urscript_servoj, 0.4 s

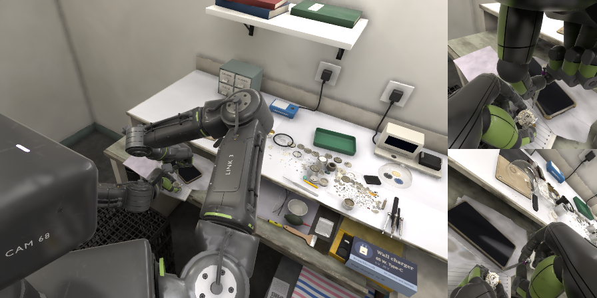R joints 113 27 -127 104 74 -90 131, 501 -225 904, -2 -11 -99, 54 -84 8, 0, tips 18 37 106, 20 52 108, 7 44 67, -10 42 59, -22 41 54. L joints 79 -4 -108 85 22 -62 148, 500 -207 833, 19 -65 -74, -96 -29 0, 15, tips 16 -25 124, 16 -65 125, 7 -44 71, -9 -41 63, -21 -39 57. Torso joints 369. Camera -110 -171 1544, 71 -23 -67, -25 -97 7
servoj([1.9784, 0.4737, -2.2248, 1.8182, 1.2996, -1.5734, 2.2777]) # right
rq_move(255) # right
set_thumb([0.018, 0.037, 0.106]) # right
set_index([0.020, 0.052, 0.108]) # right
set_middle([0.007, 0.044, 0.067]) # right
set_ring([-0.010, 0.042, 0.059]) # right
set_little([-0.022, 0.041, 0.054]) # right
servoj([1.3783, -0.0656, -1.8785, 1.4884, 0.3869, -1.0734, 2.5853]) # left
rq_move(215) # left
set_thumb([0.016, -0.025, 0.124]) # left
set_index([0.016, -0.065, 0.125]) # left
set_middle([0.007, -0.044, 0.071]) # left
set_ring([-0.009, -0.041, 0.063]) # left
set_little([-0.021, -0.039, 0.057]) # left
set_torso([0.369])

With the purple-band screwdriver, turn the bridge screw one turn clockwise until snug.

servoj([1.9854, 0.5494, -2.2205, 1.9077, 1.1683, -1.4988, 2.1549]) # right
set_thumb([0.018, 0.039, 0.105]) # right
set_index([0.020, 0.050, 0.107]) # right
rq_move(227) # left
set_thumb([0.015, -0.028, 0.125]) # left
set_index([0.015, -0.062, 0.126]) # left
set_middle([0.007, -0.044, 0.070]) # left
set_ring([-0.010, -0.041, 0.064]) # left
